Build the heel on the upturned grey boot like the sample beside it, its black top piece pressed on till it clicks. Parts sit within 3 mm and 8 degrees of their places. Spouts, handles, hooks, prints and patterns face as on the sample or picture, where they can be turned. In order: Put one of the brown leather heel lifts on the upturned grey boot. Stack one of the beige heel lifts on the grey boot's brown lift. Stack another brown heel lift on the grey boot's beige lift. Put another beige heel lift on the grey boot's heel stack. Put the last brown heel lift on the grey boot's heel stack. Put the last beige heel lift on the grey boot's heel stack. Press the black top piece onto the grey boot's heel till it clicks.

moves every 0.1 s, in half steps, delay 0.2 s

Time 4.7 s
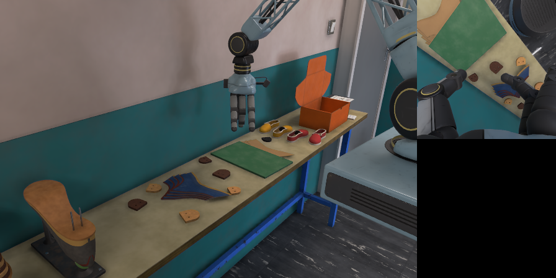C523 R527614569500600499502499400072t500445676i530625657m500541671r470625657e594465518

R466542473498462500500t500503499m500497499
R466542473498462500500t500507501i500497503m500489497r500497503
R468546475500462500500t500501497i500500499m500501500r500500499
R472548477500462500500t500505497i500500499m500499500r500500499
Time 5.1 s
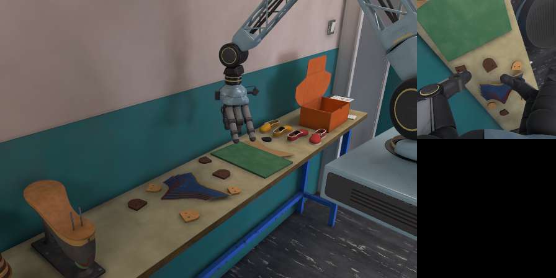C523 R519623563501600498531498405061t500454672i530625657m500539668r470625657e589471522

R474550479500460500500t500507496i500498502m500495499r500498502
R478552482500462500500t500500496i500502499m500504501r500502499
R483552486500464502500t500499496
R489548491500468502500
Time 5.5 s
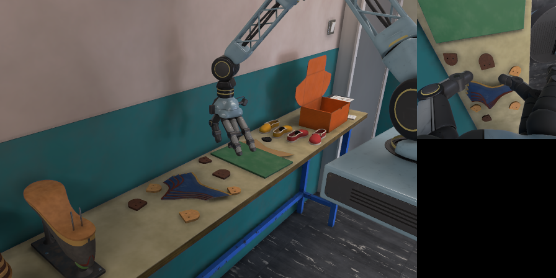C523 R513633558502600498557498418050t500460669i530624658m500533667r470624658e584478527

R493544493500470500500
R494538495500476500500m500501500
R496534496500482500500
R498528498500490500500
